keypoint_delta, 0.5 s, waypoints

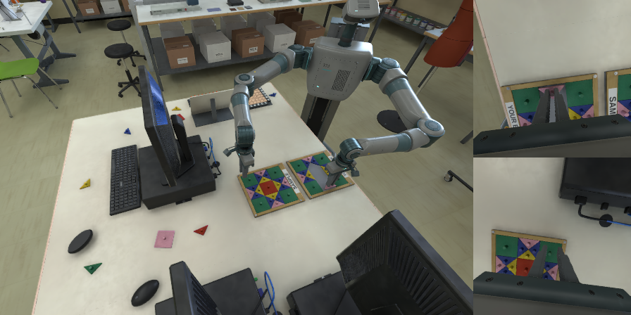R 37 870 642, 0 100 0, -33 0 94, 26. L 477 919 612, 0 100 0, -94 0 -34, 11. Base. Camera 959, 0 76 65, 100 0 0

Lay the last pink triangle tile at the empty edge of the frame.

R502499500499501499499501499 L499510499506500502497499499 B500500500
